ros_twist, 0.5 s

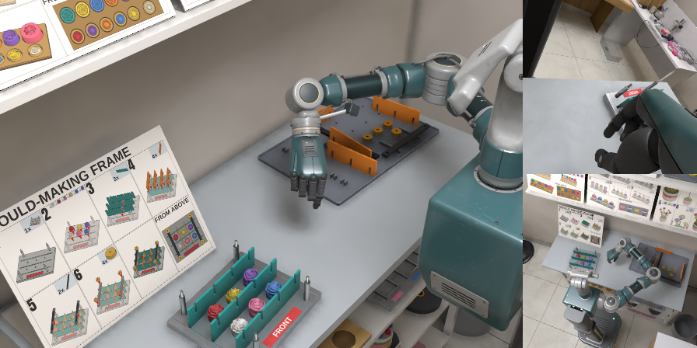R 431 -29 116, -6 6 -100, -71 70 8, 7, tips 15 31 125, 16 62 125, 6 44 74, -10 40 66, -21 39 60. Base. Camera -220 868 1034, 53 -59 -61, -75 -66 -1

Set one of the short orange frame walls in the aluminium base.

twist: {linear: {x: 0.086, y: -0.243, z: -0.006}, angular: {x: -0.02, y: 0.00, z: -0.78}}
gripper: {position: 0.008}
thumb: {thumb_x: 0.000, thumb_y: 0.000, thumb_z: 0.000}
index: {index_x: 0.000, index_y: 0.000, index_z: 0.000}
middle: {middle_x: 0.000, middle_y: 0.000, middle_z: 0.000}
ring: {ring_x: 0.000, ring_y: 0.000, ring_z: 0.000}
little: {little_x: 0.000, little_y: 0.000, little_z: 0.000}
cmd_vel: {linear: {x: 0.000, y: 0.000}, angular: {z: 0.000}}
